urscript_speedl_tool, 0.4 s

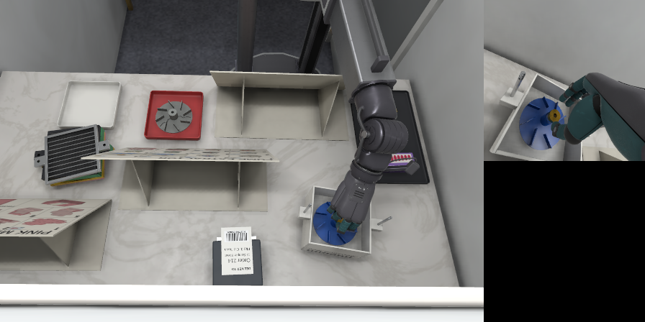R 270 766 192, 0 100 0, -35 0 -94, 40, tips 15 20 122, 23 75 123, 6 75 123, -9 32 77, -18 33 68. Base. Camera 902, 2 92 40, 100 -3 0

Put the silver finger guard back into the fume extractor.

speedl(in_tool([0.000, 0.000, 0.000, 0.00, 0.00, 0.00]), a=5)
rq_move(0)
set_thumb([-0.001, -0.104, -0.012])
set_index([-0.002, 0.111, -0.035])
set_middle([0.000, 0.095, -0.019])
set_ring([-0.010, 0.090, 0.085])
set_little([-0.011, 0.037, 0.061])
set_base([0.000, 0.000, 0.000])
